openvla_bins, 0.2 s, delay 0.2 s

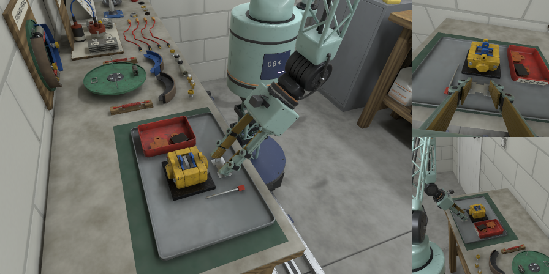R 51 68 814, -61 71 36, -33 -64 69, 56. Base. Camera 637, 1 -74 -68

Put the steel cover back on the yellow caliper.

128 124 125 128 128 128 66 128 128 128
